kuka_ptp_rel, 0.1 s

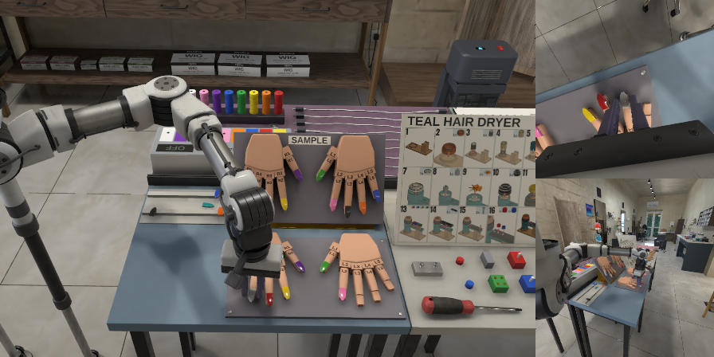R joints -40 92 94 99 -91 -85 32, 752 -85 892, 0 0 -100, -100 3 0, 20. Torso joints 653. Base. Camera 823 -661 1665, -6 77 -64, 100 9 2

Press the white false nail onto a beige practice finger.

GRIP(27.5)
